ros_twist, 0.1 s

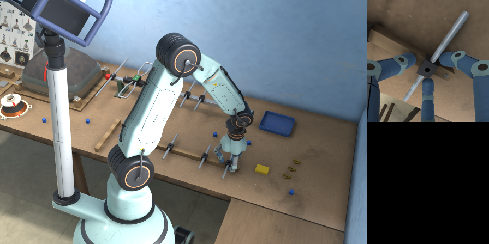R 276 -236 754, 0 7 -100, 2 -100 -7, 38, tips 0 -27 146, 23 13 146, -24 14 146. Base. Camera -751 -471 1915, 68 28 -68, 38 -92 0

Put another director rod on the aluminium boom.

twist: {linear: {x: 0.001, y: -0.004, z: -0.002}, angular: {x: 0.00, y: 0.00, z: 0.00}}
gripper: {position: 0.037}
thumb: {thumb_x: 0.000, thumb_y: 0.000, thumb_z: 0.000}
index: {index_x: -0.011, index_y: 0.000, index_z: 0.001}
middle: {middle_x: 0.013, middle_y: -0.006, middle_z: 0.001}
cmd_vel: {linear: {x: 0.000, y: 0.000}, angular: {z: 0.00}}
